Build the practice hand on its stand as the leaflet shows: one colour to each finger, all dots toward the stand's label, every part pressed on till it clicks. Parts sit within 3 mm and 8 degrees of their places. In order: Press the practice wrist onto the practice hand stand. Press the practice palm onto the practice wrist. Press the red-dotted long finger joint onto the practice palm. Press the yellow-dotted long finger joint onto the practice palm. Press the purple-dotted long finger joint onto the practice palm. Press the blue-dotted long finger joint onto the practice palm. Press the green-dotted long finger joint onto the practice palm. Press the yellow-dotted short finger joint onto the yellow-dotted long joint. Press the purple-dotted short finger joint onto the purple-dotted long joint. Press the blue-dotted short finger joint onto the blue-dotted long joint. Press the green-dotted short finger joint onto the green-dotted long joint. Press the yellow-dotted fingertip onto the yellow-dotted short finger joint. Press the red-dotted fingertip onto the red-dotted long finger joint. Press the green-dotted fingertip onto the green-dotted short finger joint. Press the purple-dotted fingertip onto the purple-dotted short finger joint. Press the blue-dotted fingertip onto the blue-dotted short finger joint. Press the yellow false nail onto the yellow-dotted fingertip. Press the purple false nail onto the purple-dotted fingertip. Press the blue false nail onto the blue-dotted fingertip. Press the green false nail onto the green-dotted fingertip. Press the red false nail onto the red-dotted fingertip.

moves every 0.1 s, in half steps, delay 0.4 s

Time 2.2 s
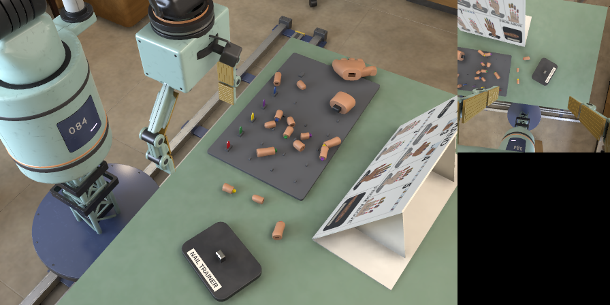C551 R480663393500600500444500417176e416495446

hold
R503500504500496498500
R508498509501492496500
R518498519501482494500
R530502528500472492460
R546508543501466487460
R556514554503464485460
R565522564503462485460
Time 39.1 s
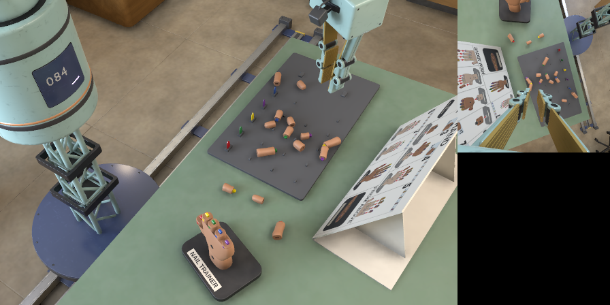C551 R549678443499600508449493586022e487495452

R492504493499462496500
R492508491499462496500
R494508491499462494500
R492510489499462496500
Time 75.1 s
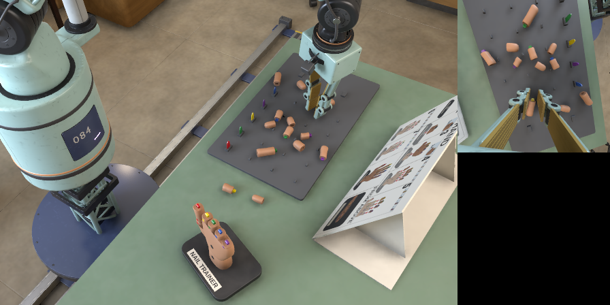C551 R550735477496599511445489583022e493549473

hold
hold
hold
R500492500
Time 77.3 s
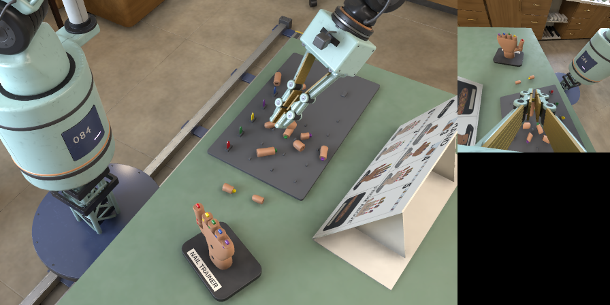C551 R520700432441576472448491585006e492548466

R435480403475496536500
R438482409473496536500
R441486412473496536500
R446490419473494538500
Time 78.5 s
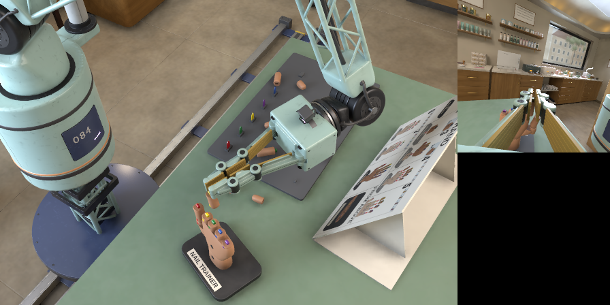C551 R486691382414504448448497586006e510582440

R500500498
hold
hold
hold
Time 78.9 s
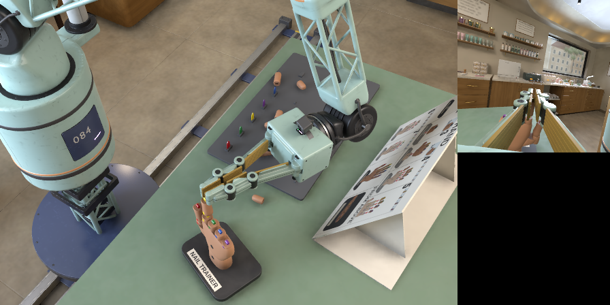C551 R485691381415499447447498585006e511584440

hold
R498500500
R496500499498500498500
hold
R500502500
R500508500
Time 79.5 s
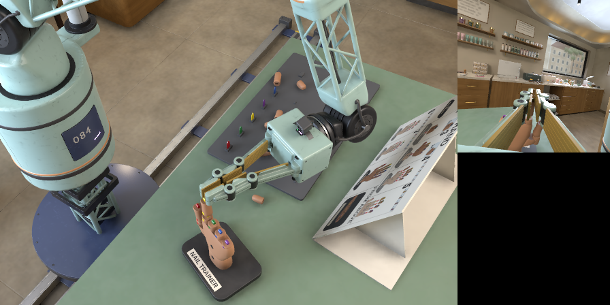C551 R485691381415499447447498585006e511584440

R500512500
R500512500
R500512500
R500516500
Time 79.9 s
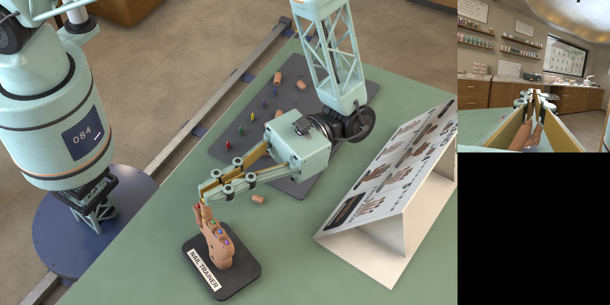C551 R485691381415499447447499585006e511585440

R500518500
R500518500
R500500500500500500500
R500500500502500498500
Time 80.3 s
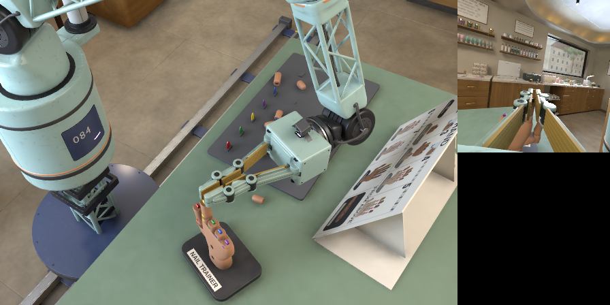C551 R485693381415498447447500585006e512587439

hold
R500500500
hold
hold
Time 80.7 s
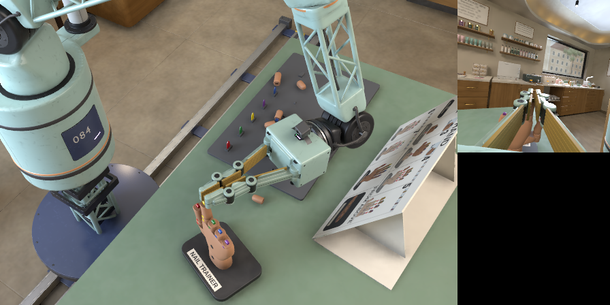C551 R485694381415496447447500585006e512587439

R500500500500500500513
R500500500502500498500
hold
hold
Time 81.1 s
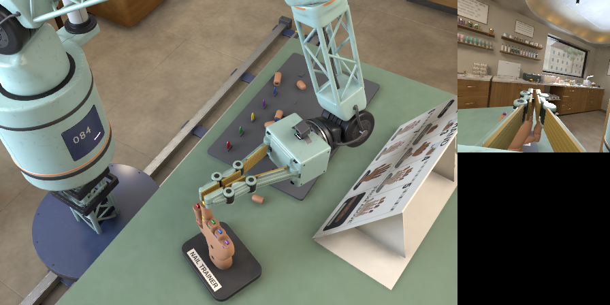C551 R485694381415497447447500585006e512587439

hold
hold
R500494500
R500484500
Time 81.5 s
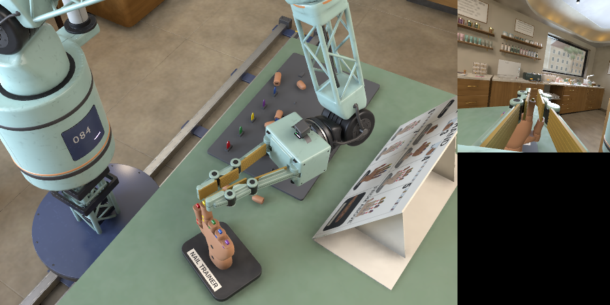C551 R485694381415499447447500585020e512586439

R500468500
R500458498
R500454500
R500458500
R500474500
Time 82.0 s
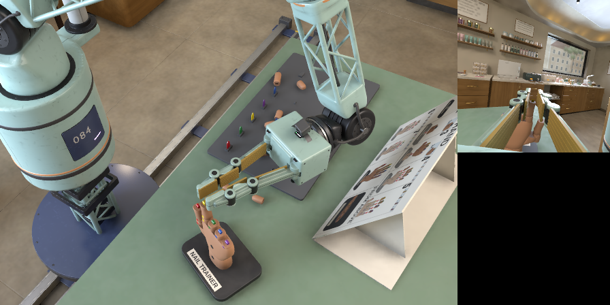C551 R485691381415499447447500585020e510584440

R500488500
hold
hold
hold
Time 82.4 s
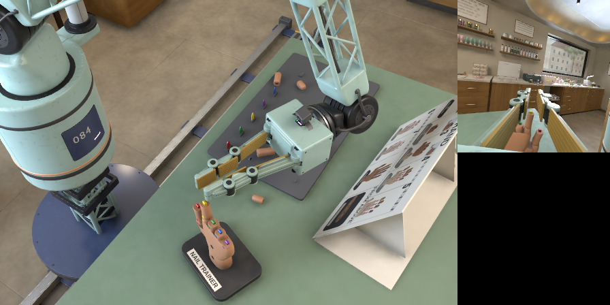C551 R485682381415499447447500585020e507576441

hold
B500496500
B500484500
B500469500
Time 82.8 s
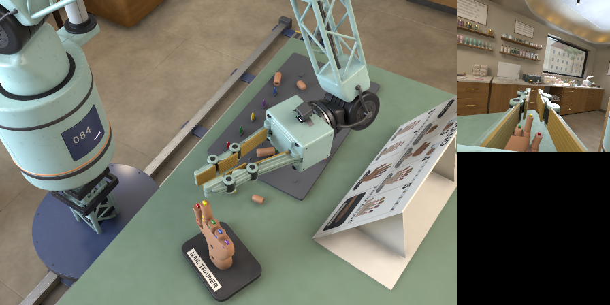C551 R485682381415499447447500585020e507577441

B500460500
B500461500
B500472500
hold
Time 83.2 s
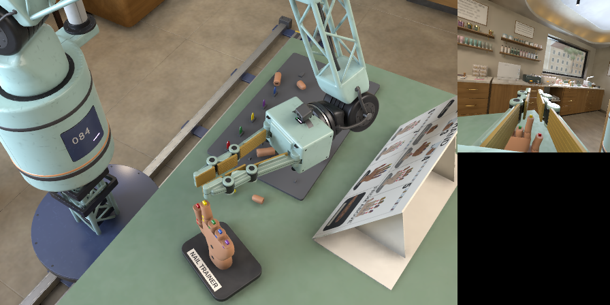C551 R483682378415499447447500585020e504577436

hold
hold
hold
hold
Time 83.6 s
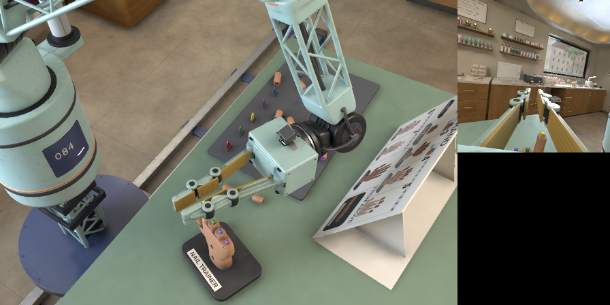C551 R474682366415499447447500585020e497577425

hold
R503500504504498497500
R508498507509496492500
R515498513518494486500
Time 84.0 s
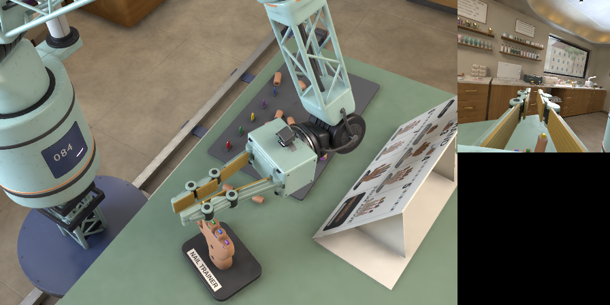C551 R475682367415499447447500585020e497577426

R525498519525492481500
R532502528530490477500
R538504533532490475510
R545510538531490473500
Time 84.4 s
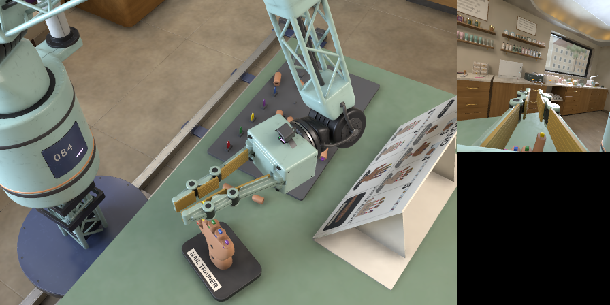C551 R476682368417506445445497583020e495572429

R550514543531490473500
R555516548532490475500
R557520549532490475500
R562524552531490473500
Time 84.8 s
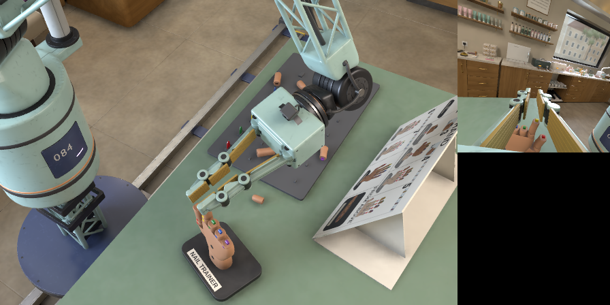C551 R484683374423530443438489578024e487558437

R564528554531490473500
R569530555533492473500
R570534559533492473500
R570536559533490473500
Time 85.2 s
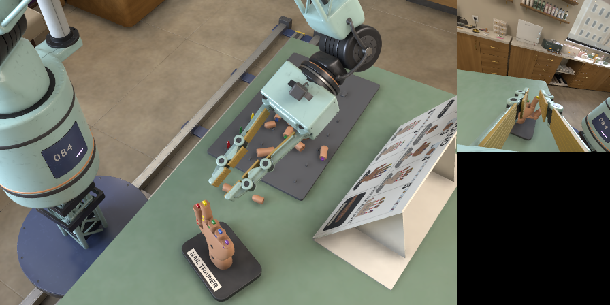C551 R496687385435553446430484570030e481549444

R570538561533490473500
R572540560535490472500
R570542561535490472500
R568542559535490472500
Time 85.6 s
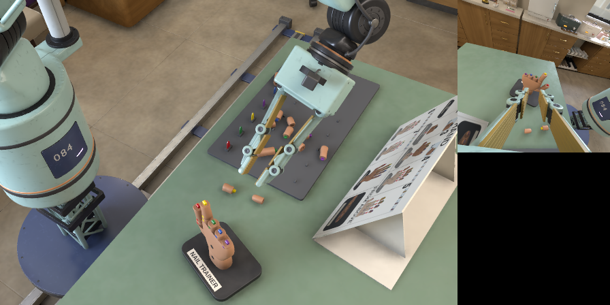C551 R510694397448573455423483561030e477544448

R565544558533490473500
R563546554535490472500
R561548555535490472500
R555548550535490472500
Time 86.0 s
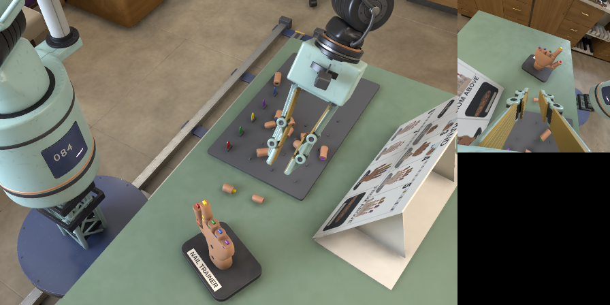C551 R525702410465588469415484551030e475542449

R551548549535490472500
R546546543535490472500
R541546538535492472500
R533544532533492475500
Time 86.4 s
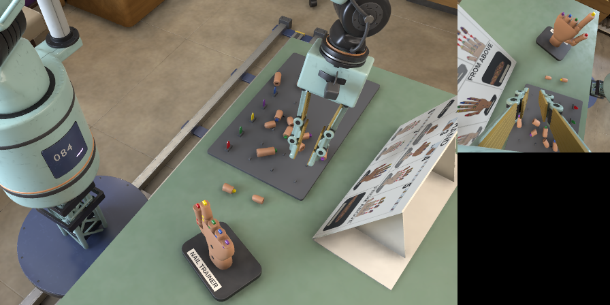C551 R537712422481597487409488541030e475542447

R525538523530492475500
R515526513521496481500
R507514505512498489500
R504506501507500494500
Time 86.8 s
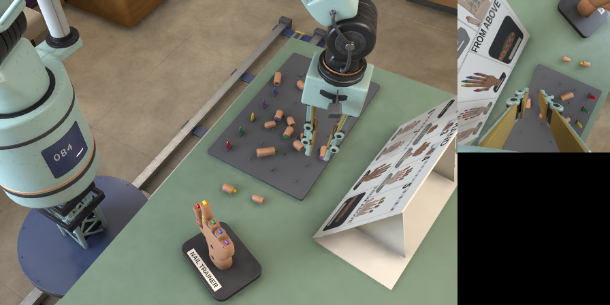C551 R546721430497600508405495532030e477545441

hold
R498502500
hold
hold
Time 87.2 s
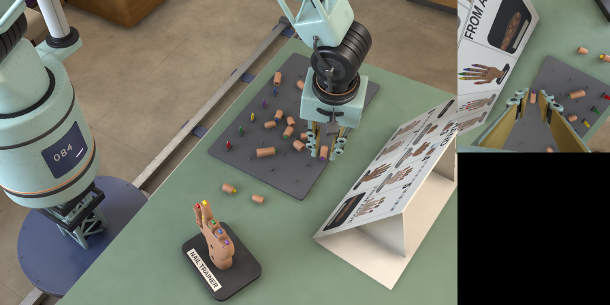C551 R549725432505598517404500529030e477547436

hold
R500510502504494499492
R501520506506490501500
R501528506
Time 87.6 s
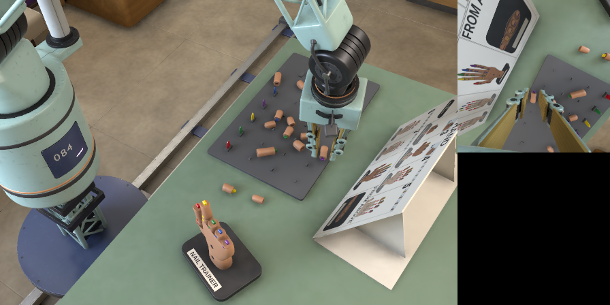C551 R548725432506598518405500530030e477547436

R502526508
R501524506
R501524504
R501520504
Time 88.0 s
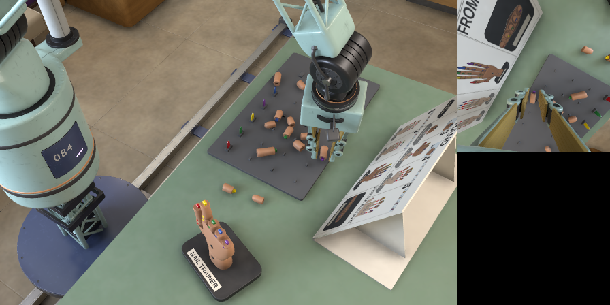C551 R548729433504598520403499525022e480550434

R501514504
R500508502
R500506500
hold
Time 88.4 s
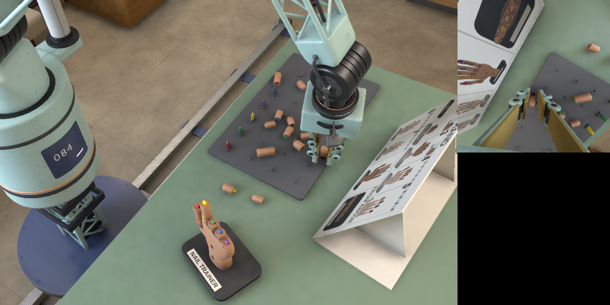C551 R549734434504598521403499525022e482553434

R500502500
hold
R500500500500500500486
hold
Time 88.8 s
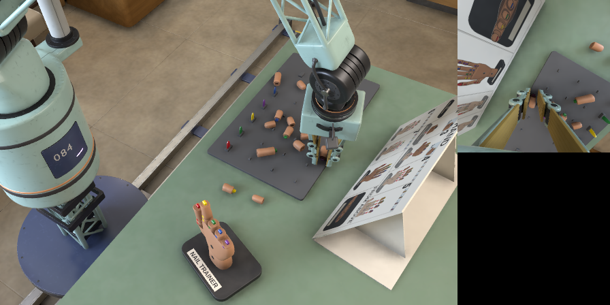C551 R549735434504598520403499526022e483554434

hold
hold
hold
hold
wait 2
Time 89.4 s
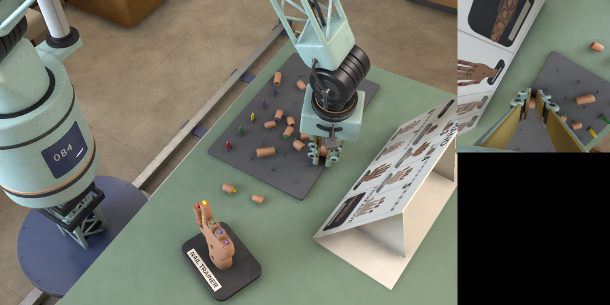C551 R549735434504598521403499525016e483554434

R500492500
R500482500
R495466497495500505500
R492454493489502508500
R485444485482504514500
R478440474475506519500
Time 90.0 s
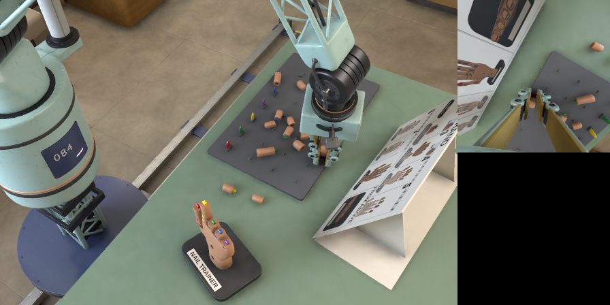C551 R549734434504598521403499526015e482552434

R469438461470506525500
R465436452467508525500
R457438444465508526500
R454442438463508526500
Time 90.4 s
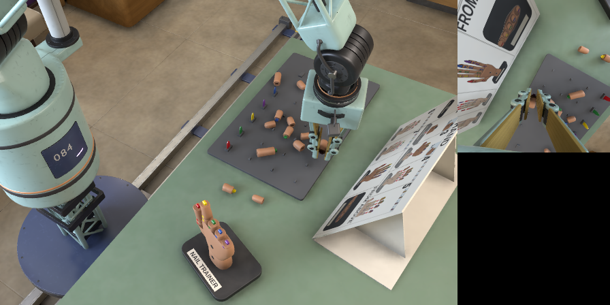C551 R546724432499599513404496528015e477546440

R450448435463506528500
R446450430463506528500
R444456426463508528500
R441460424463508528500
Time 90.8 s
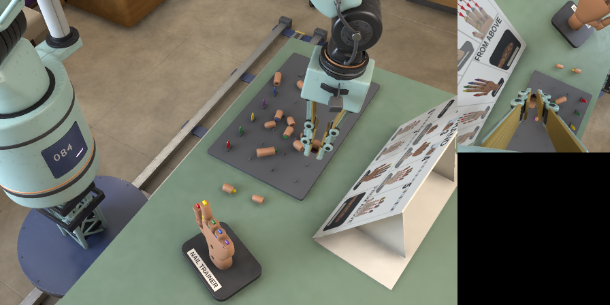C551 R539711422485599493407488535015e473541445

R439466423463508528500
R438470421463506528500
R439474423463506528500
R441480424463506526500
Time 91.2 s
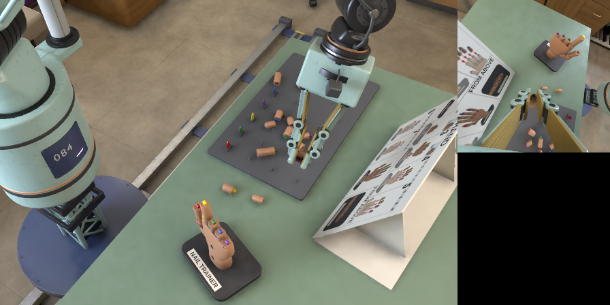C551 R528701407468591473412482544015e474540446

R444484426463508526500
R444490428463508528500
R449496433465508528500
R452500438465506528500
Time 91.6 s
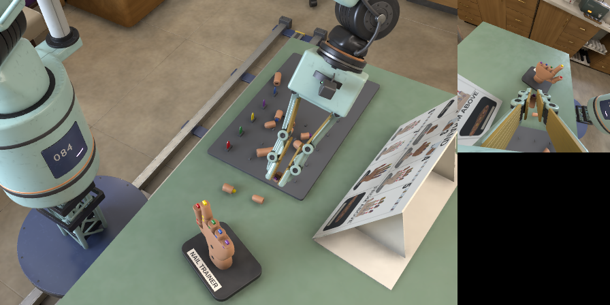C551 R515695391452576456418479552015e477545444

R458506445465506526500
R461510451463506526500
R467516460465506526500
R475518468468504525500
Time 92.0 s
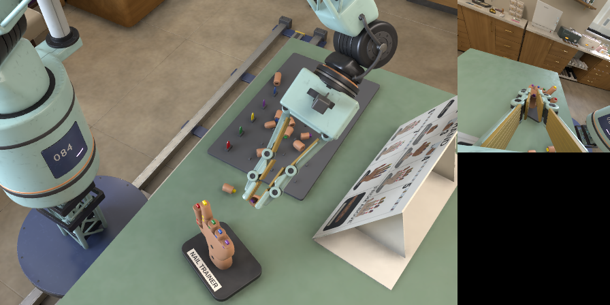C551 R504693377438556445425479562015e486555439

R483516479477502519500
R492510489486500511500
R495504497493500506500
hold
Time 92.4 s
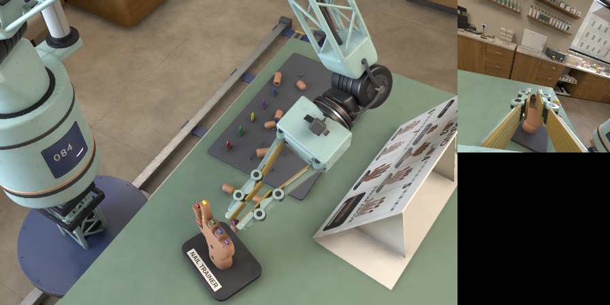C551 R497695368428532438432482571015e496572435

hold
hold
hold
hold
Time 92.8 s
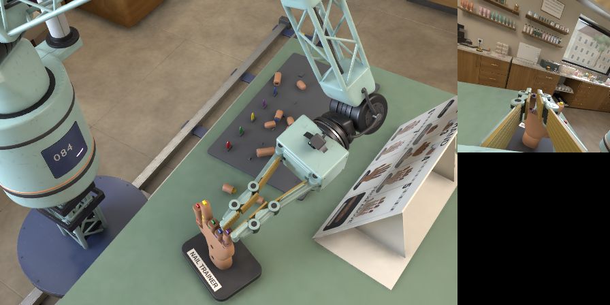C551 R495697365426520436433484573015e500578434

hold
R500500500498502500500
R498500498
R498502498
R498502498
R500506500
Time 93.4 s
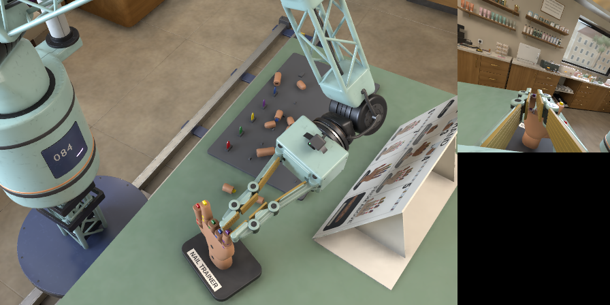C551 R495697365425520436433484573015e500578433

R500508500
R500510500
R500512500
R500514498
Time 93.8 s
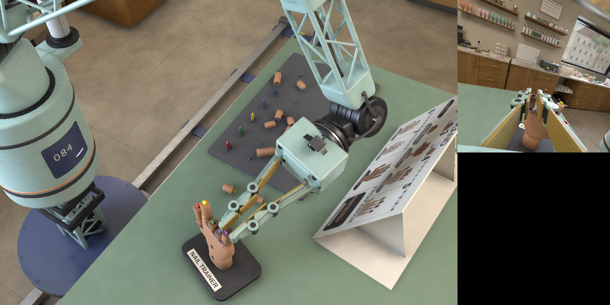C551 R495697365425520437434484574015e500579433

R498516498
R498518498
R497520496
R497518496
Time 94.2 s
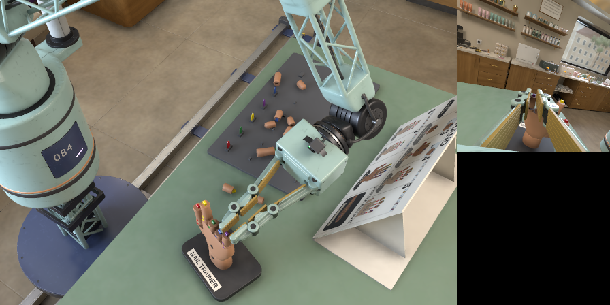C551 R495699365425519437434484574015e501581433

R500500500502500500500
hold
hold
hold
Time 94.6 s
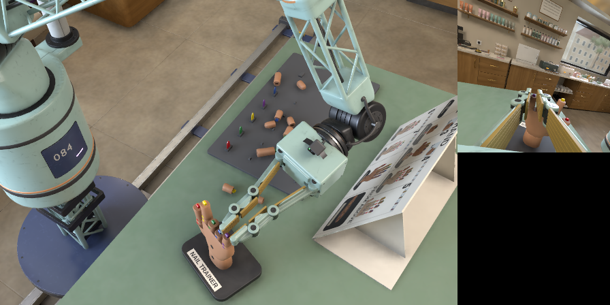C551 R495700365425518437434484574015e502582433

hold
hold
R500500500502500498514
hold
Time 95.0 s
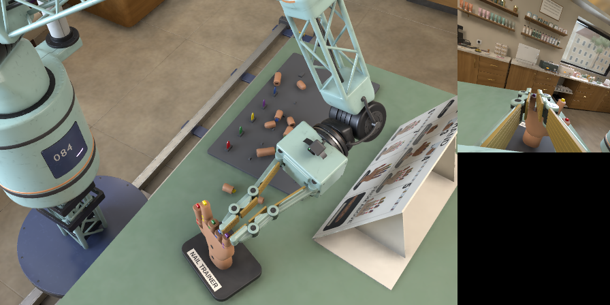C551 R495700365425519437434484574015e502581433

hold
hold
hold
hold
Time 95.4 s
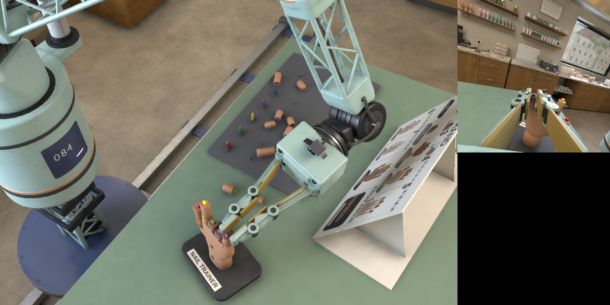C551 R495700365425520437434484574016e501581433

hold
hold
R503494504
R508486507
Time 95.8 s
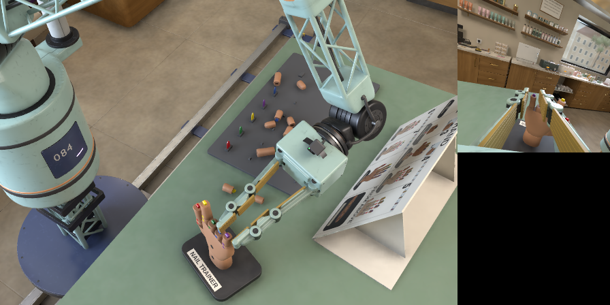C551 R495700365425520437434484574030e501581433

R515474513
R520468518500498502500
R521470520504494507500
R516476519509488512500
R513486522512482518500
R510492527515476521500
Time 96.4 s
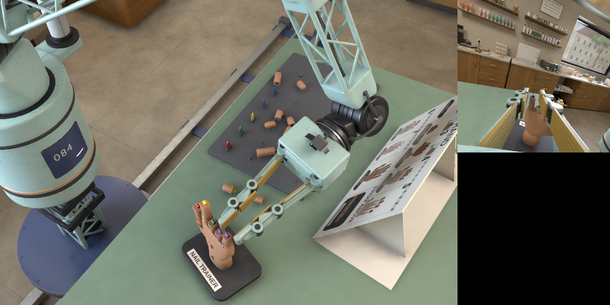C551 R497696367425520437434484573030e500578435

R509500533517474523500
R510500539519474523492
R512502547519476523500
R513504552519476523500
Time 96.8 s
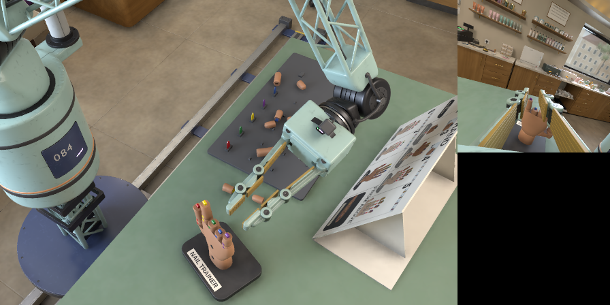C551 R500692372430518431429472565030e500575443

R514506556519476523500
R512506559519476523500
R513506563519478523500
R516506564519478523500
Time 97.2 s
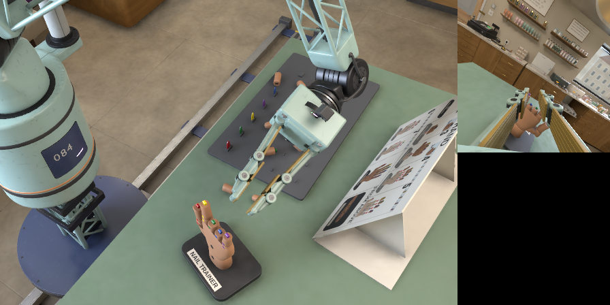C551 R502692380441516421425452546021e500572455

R516508568521478522500
R514510569521476522500
R515508570519476523500
R515508570519476523500
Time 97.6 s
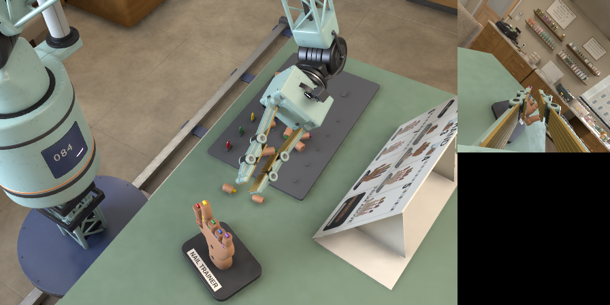C551 R505693393454518413428435525022e499569468

R517510572519476523500
R515510572521476522500
R515512572521478522500
R513510573521478522500
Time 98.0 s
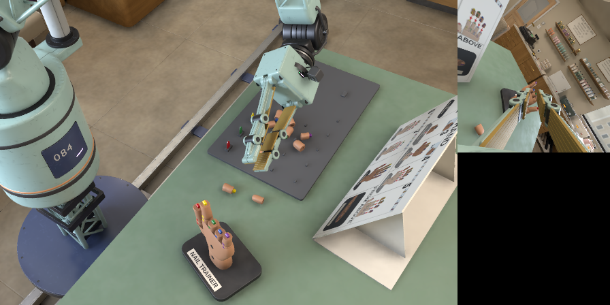C551 R508695407467523409438421503022e495565482

R516512574521476522500
R516510574521476522500
R516510574521476522500
R516512574521476522500
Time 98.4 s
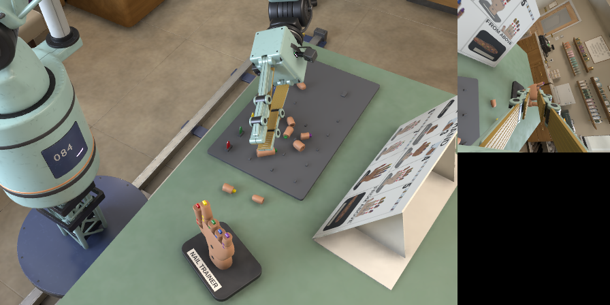C551 R511697423479530407454413482022e490560495

R514512575521476522500
R516512574521476522500
R516512574521474522500
R514512577521474522500
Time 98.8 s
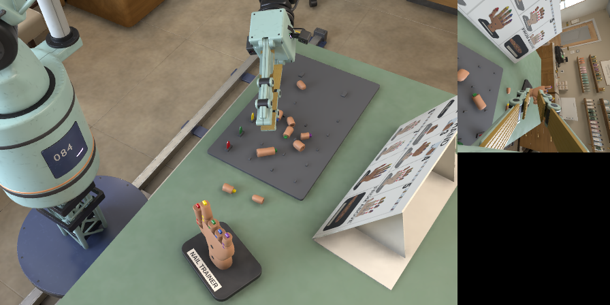C551 R515700438490540409473411464022e483555505

R514514575521476522500
R514512575521476522500
R516514574523474522500
R512514575523474522500
